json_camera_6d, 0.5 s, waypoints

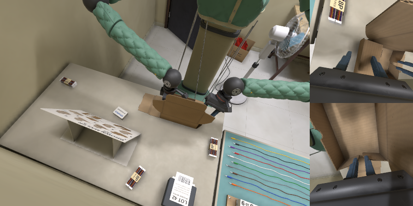R 69 0 922, -5 54 84, -30 80 -53, 20. L 270 62 879, -45 66 60, -88 -44 -16, 58. Base. Camera 1641, 5 -53 -84
{"right": {"position": [0.069, 0.000, 0.922], "rotation": [0.954, 0.274, -0.123, -0.297, 0.795, -0.528], "gripper": 0.020}, "left": {"position": [0.270, 0.062, 0.879], "rotation": [-0.159, 0.602, -0.782, -0.881, -0.445, -0.163], "gripper": 0.058}, "base": [0.000, 0.000, 0.000]}

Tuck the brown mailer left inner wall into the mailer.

{"right": {"position": [0.067, 0.002, 0.929], "rotation": [0.953, 0.277, -0.121, -0.299, 0.797, -0.525], "gripper": 0.022}, "left": {"position": [0.246, 0.058, 0.890], "rotation": [-0.104, 0.534, -0.839, -0.871, -0.456, -0.182], "gripper": 0.038}, "base": [0.000, 0.000, 0.000]}
